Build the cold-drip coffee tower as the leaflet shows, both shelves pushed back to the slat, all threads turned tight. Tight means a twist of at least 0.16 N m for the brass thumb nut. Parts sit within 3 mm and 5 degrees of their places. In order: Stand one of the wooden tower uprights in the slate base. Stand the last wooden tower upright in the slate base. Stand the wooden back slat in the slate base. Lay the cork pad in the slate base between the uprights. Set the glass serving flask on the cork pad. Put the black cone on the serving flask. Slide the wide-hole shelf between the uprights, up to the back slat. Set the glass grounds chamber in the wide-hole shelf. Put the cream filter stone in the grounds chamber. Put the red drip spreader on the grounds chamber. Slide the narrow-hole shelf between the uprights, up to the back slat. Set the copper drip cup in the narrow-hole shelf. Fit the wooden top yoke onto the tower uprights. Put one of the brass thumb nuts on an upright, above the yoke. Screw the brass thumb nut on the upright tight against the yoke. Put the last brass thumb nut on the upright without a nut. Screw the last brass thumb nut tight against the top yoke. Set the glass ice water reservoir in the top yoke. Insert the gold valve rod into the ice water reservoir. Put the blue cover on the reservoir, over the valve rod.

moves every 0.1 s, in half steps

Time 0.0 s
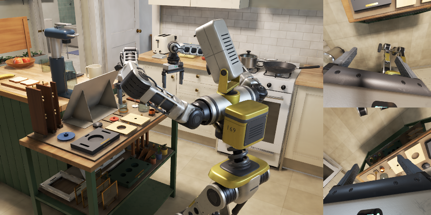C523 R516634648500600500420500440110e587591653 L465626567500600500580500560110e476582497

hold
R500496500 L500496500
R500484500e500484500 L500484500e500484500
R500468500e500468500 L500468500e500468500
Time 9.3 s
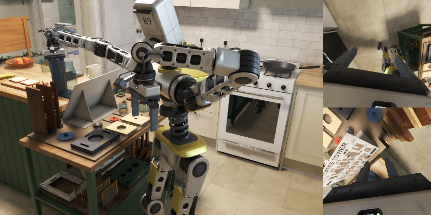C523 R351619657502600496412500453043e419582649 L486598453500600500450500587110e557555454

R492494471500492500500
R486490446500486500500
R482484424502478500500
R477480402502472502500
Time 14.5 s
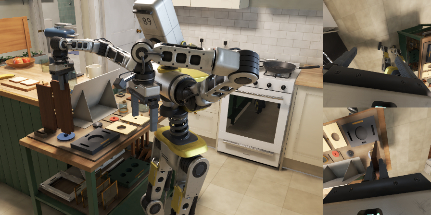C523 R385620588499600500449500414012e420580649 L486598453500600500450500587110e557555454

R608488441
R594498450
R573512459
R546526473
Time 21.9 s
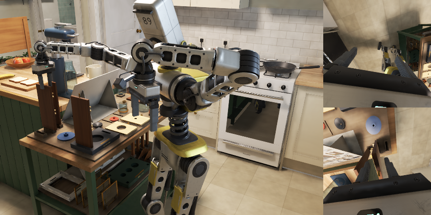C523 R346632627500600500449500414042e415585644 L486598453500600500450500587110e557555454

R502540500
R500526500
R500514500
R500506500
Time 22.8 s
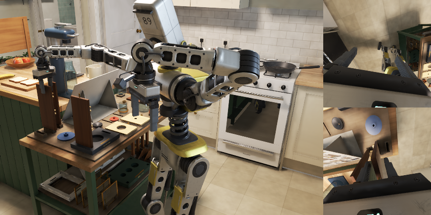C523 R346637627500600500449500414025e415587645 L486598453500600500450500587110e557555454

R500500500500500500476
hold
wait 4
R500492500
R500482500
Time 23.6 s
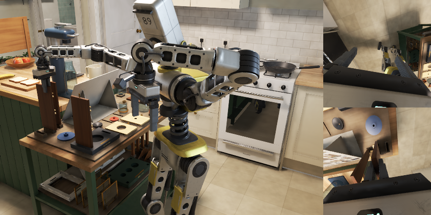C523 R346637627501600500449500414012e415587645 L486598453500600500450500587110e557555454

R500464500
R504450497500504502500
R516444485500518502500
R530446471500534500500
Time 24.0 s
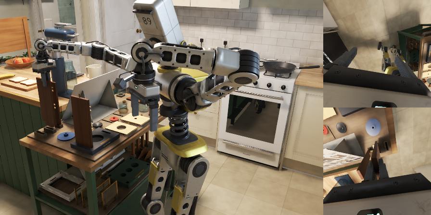C523 R348627625500600500442500419012e416584645 L486598453500600500450500587110e557555454

R550454454500556500500
R566462440500574500500e525488529
R576466430500586500500e524488527
R580468427498590500500
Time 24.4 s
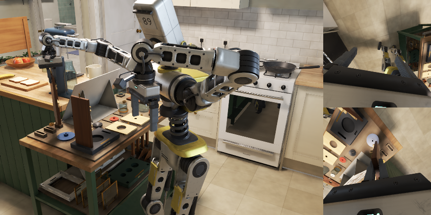C523 R362619612500600500408500461012e420582650 L486598453500600500450500587110e557555454

R580468427498590500500
R579470432500590500500
R573478445500590500500
R565488464500590500500
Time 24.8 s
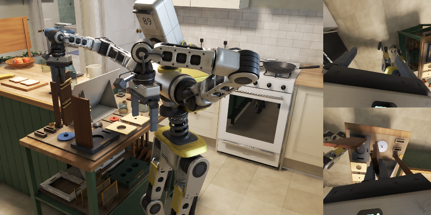C523 R378614599499600500403499526012e422581652 L486598452500600500450500587110e557555454

R554504494500592500500e517504522
R543516516500590498500e523514531
R534522527500584498500e523526533
R529522530500574500500e523524529
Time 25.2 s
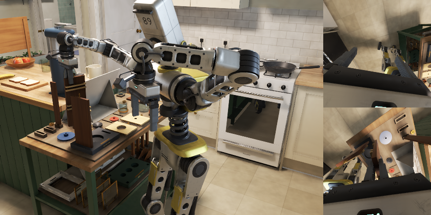C523 R386616602500600500432500573012e426584657 L486598453500600500450500587110e557555454

R522516523500556500500
R514508514500534500500
R507504507500516498500
hold
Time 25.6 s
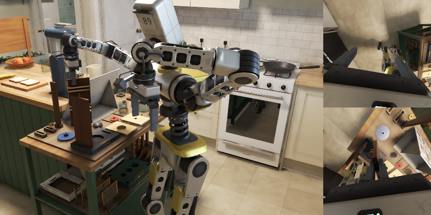C523 R389619606500600500456500590012e429587661 L486598453500600500450500587110e557555454

hold
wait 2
B500500495
B500500482
B500500464
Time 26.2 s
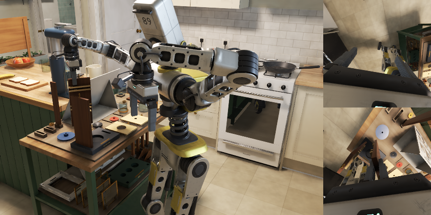C523 R390619608500600500458500591012e431587663 L483598453500600500452500588110e555555453

L498500502 B500500448
R501500504 B500500440
B500500439
L500500500 B500500446
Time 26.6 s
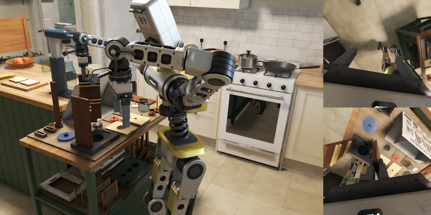C523 R399619629500600500473500596012e449587676 L465598460500600500467500594110e536554449

B500500460
R500498498 B500500479
L502500498
R499498496
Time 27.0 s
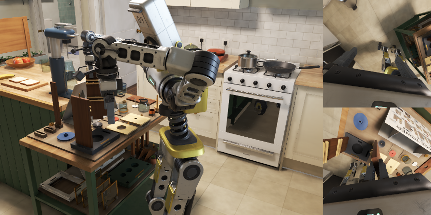C523 R404619638500600500481500598012e458587681 L457598465500600500474500597110e527554448

L502500498
hold
R500498500
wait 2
R502498498500502500500
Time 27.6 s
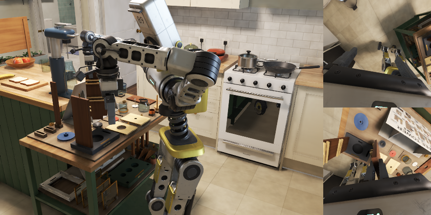C523 R404619637500600500481500598012e457587680 L458598464500600500474500597110e527555447

R505498493500508500500
R512496484500518500500
R524494470500536500500
R536492456500552500500
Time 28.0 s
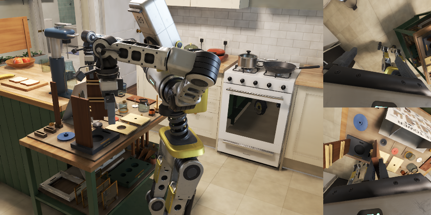C523 R407619634500600500495500600012e457587680 L458598464500600500474500597110e527555447

R544492445500562500500
R546496441500568498500
R539506450500560498500
R529518463500544498500
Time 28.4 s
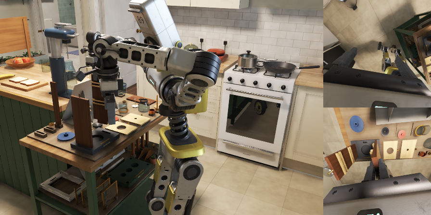C523 R415618623500600500535500593012e455585679 L458598464500600500474500597110e527555447

R517530479500526500500
R509534491500512500500
R504530497
R500522500
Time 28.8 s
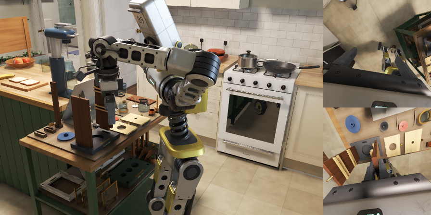C523 R418625619500600500551500586012e455586679 L458598464500600500474500597110e527555447

R500512500
R500506500
hold
hold
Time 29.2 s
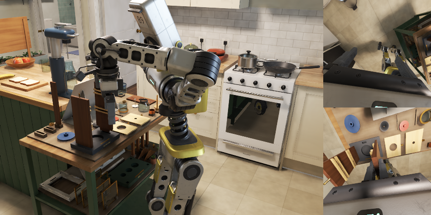C523 R418627619500600500550500586012e456587679 L458598464500600500474500597110e527555447

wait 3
R502496500500500498500
R502494500499500496500
R502492500
R502494500498500498500
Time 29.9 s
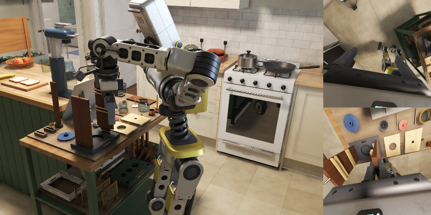C523 R418627619502600500550499586012e455587679 L458598464500600500474500597110e527555447

hold
hold
hold
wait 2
R500498500500500498500
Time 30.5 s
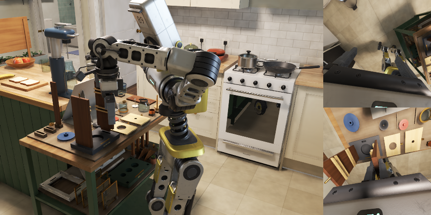C523 R419626619502600499550500586012e456587679 L458598464500600500474500597110e527555447

hold
hold
hold
R500500498
R500506498
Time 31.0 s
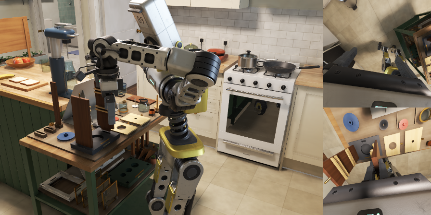C523 R418626619502600499550500586012e455587679 L458598464500600500474500597110e527555447

R500510500e502496500
R500510500
R500508500
R500510500
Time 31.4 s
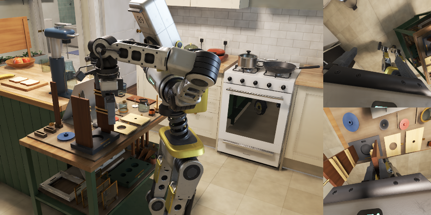C523 R418629619502600499550500586012e456586679 L458598464500600500474500597110e527554447

R500510500
R502510500
R502510500
R500510500
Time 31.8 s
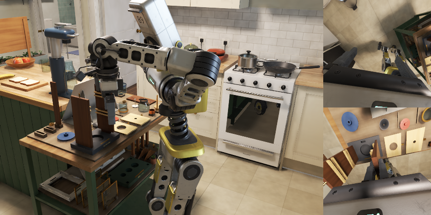C523 R418631619502600499550500586012e456587680 L458598464500600500474500597110e527554447

R500510500
R500510500
R500510500
R500508500
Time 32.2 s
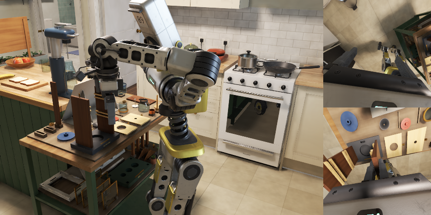C523 R418633619502600499550500586012e456588680 L458598464500600500474500597110e527555447

R500504500
hold
hold
R500502500500500500522
hold
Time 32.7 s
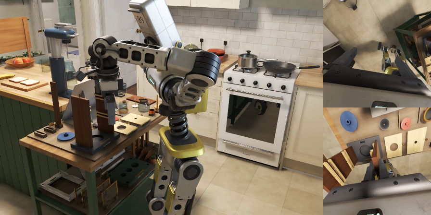C523 R418634619502600499550500586026e456588680 L458598464500600500474500597110e527554447

hold
hold
hold
hold
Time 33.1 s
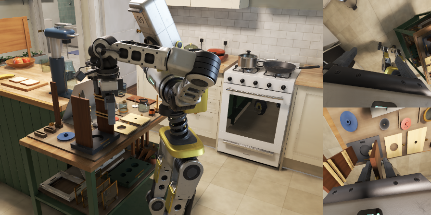C523 R418634619502600499550500586034e456588680 L458598464500600500474500597110e527555447

hold
hold
hold
hold
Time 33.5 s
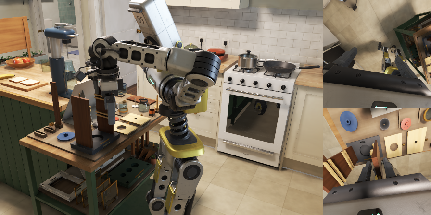C523 R418634619502600499550500586034e456588680 L458598464500600500474500597110e527554447

hold
hold
hold
hold
hold
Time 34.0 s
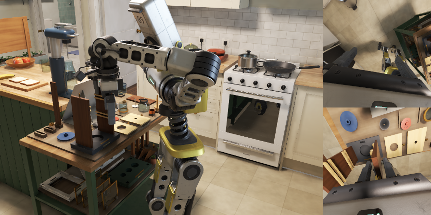C523 R418634619502600499550500586034e456588680 L458598464500600500474500597110e527554447

R500492500
R500480500
R500464500
R500448500
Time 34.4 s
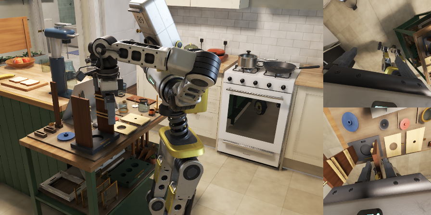C523 R418629619502600499551500586034e456587680 L458598464500600500474500597110e527554447

R498436500500502500500
R494432501500504500500
R479442507500514498500
R456456517499530496500e490472487
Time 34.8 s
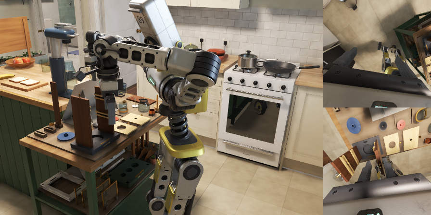C523 R416617620502600498555500584034e454583678 L458598464500600500474500597110e527554447

R428476529497550496500
R403492539495564497500
R389504543495574497500
R382508546493580497511
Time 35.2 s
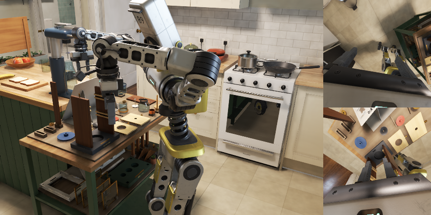C523 R398614627504600494585500553034e450579674 L458598464500600500474500597110e527555447

R380510546494580499500
R378510547494580499512
R380510546494580501500
R381510544494578503511e444490438
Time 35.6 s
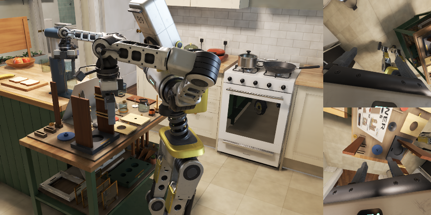C523 R369616638500599486599499490068e439576664 L458598464500600500474500597110e527555447

R397514540494568503500e445494433
R414516533496556503500
R431522527499544504500
R450532518499532504500
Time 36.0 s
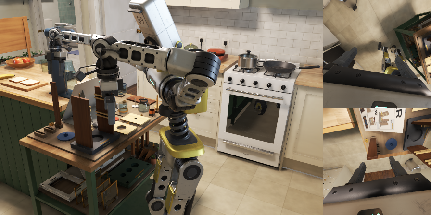C523 R352619644493599485588499453068e428577650 L458598464500600500474500597110e527555447

R469536511500518502500
R485528506500508500500
R496518501
hold
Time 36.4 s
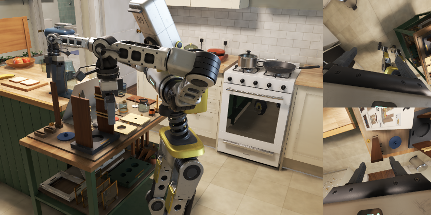C523 R350625645492599485585499448068e425581646 L458598464500600500474500597110e527555447

R500502500500500502500
hold
hold
hold
R500506500
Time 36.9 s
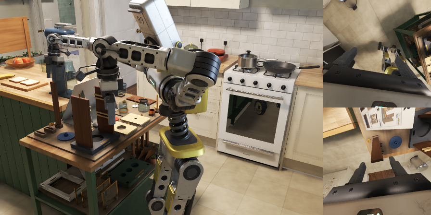C523 R350625645491598485585500448068e426581647 L458598464500600500474500597110e527555447

R498514500
R495530497500498500500
R495540495
R495544495500498500500
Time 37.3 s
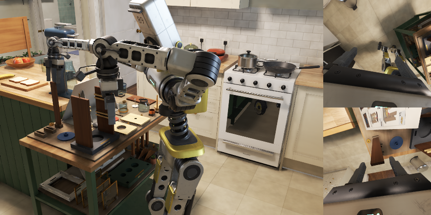C523 R349630645491599485586500449068e426583648 L458598464500600500474500597110e527555447

R495538495
R497528494
R499514496
R500506498
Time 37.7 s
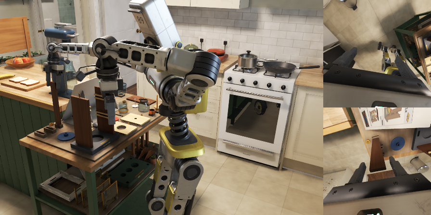C523 R348636644491598485586500449068e425585649 L458598464500600500474500597110e527555447

hold
hold
hold
R500500500500500500460
R500500500500500500460
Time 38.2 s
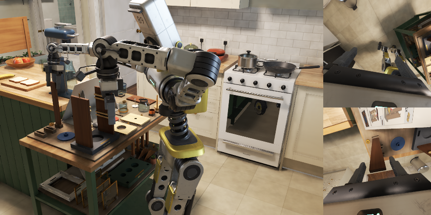C523 R348636644491598485586500449067e425586648 L458598464500600500474500597110e527555447

R500500500500500500460
R500500500500500500461
hold
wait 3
R500492500
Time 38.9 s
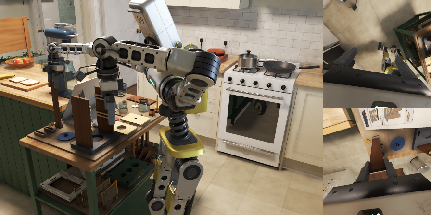C523 R348636644491598485586500449040e425586649 L458598464500600500474500597110e527555447

R500484500
R500468500
R504458497500496500500
R516452487500486500500
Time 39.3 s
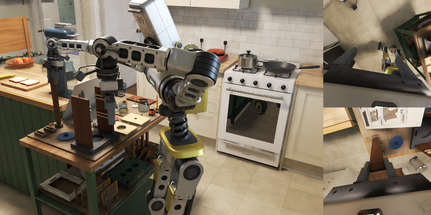C523 R349629643492598485587500451040e425583647 L458598464500600500474500597110e527555447

R533454475500472500500
R557464459500452500500
R576474442500434500500
R591480432498422500500
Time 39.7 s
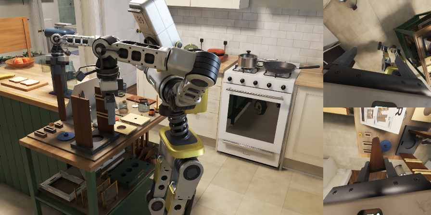C523 R359623635496599483598501481040e432578656 L458598464500600500474500597110e527555447

R596482427498416498500
R600484426500412498500
R600484426500412498500e521490519
R598484427500414498500
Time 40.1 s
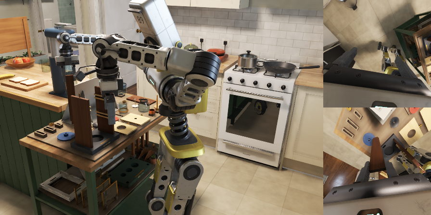C523 R383619618508599485587500549040e438577664 L458598464500600500474500597110e527555447

R595488431500418498500
R582498441500428498500
R564510454498442498500
R540526470498464498500
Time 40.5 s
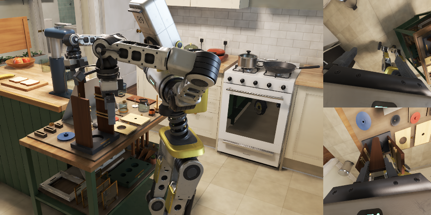C523 R398619607514598490555500584040e439577664 L458598464500600500474500597110e527555447

R520536483500482498500
R507536493
R502526498500498500500
R500516500
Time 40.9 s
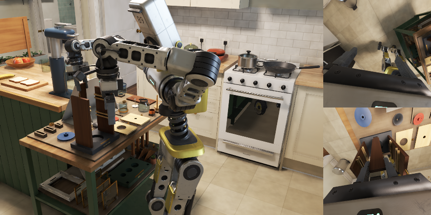C523 R400626605515598491550500586040e439579665 L458598464500600500474500597110e527555447

R500508500
hold
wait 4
R500502500
R500506498
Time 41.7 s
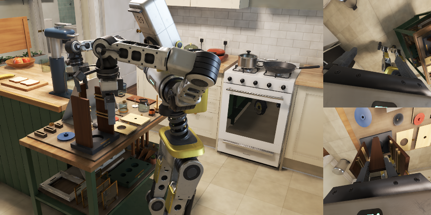C523 R400627605515598491551500586040e439579665 L458598464500600500474500597110e527555447

R500510498
R500512498
R500512500
R500512500
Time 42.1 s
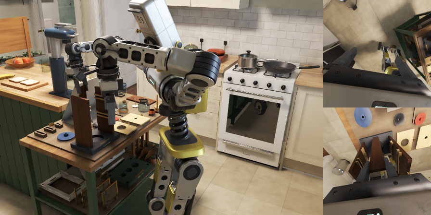C523 R400629605515598491550500586040e438580665 L458598464500600500474500597110e527555447

R500512500
R500512500
R500512500
R500510500
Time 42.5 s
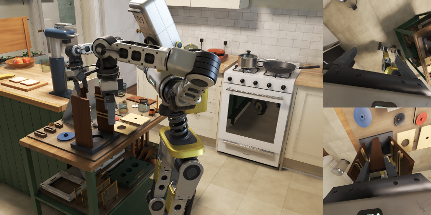C523 R400632605515598491551500586040e438581665 L458598464500600500474500597110e527555447

R500510500e502496502
R500512500
R500512500
R500510500
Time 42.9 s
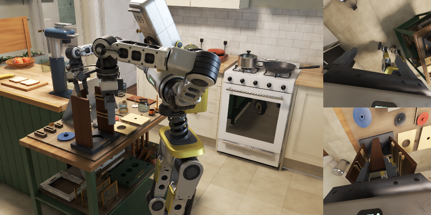C523 R400634605515598491550500586040e438581665 L458598464500600500474500597110e527554447

R500506500
hold
hold
R500502500500500500521
